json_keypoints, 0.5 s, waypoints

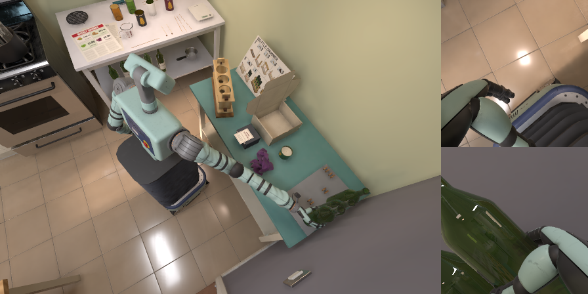R 345 -884 958, 76 -65 0, -65 -76 0, 65, tips 11 1 104, 18 80 106, 3 77 105. L 33 267 469, 15 -77 -62, -1 -63 78, 81, tips 13 10 103, 18 -89 104, 3 -90 105. Base. Camera -153 -609 2036, 33 29 -90, 72 -69 4
{"right": {"points": [253.1, -806.4, 957.3, 372.1, -851.5, 957.5, 317.1, -916.4, 957.6], "thumb": [11.3, 0.8, 104.4], "index": [17.6, 80.0, 105.5], "middle": [2.9, 76.8, 105.1]}, "left": {"points": [15.0, 359.9, 542.9, 32.0, 235.8, 507.8, 33.2, 298.9, 429.5], "thumb": [12.8, 10.3, 103.3], "index": [17.8, -89.0, 104.3], "middle": [3.5, -89.5, 105.3]}, "base": [0.0, 0.0, 0.000]}

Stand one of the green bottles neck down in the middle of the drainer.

{"right": {"points": [255.6, -795.2, 966.7, 369.9, -845.9, 965.6, 324.4, -899.7, 967.9], "thumb": [17.3, 35.8, 101.4], "index": [16.6, 58.0, 106.5], "middle": [3.3, 62.2, 103.1]}, "left": {"points": [14.7, 359.9, 542.8, 31.8, 235.7, 507.8, 32.9, 298.8, 429.4], "thumb": [12.7, 10.2, 103.3], "middle": [3.4, -89.4, 105.3]}}
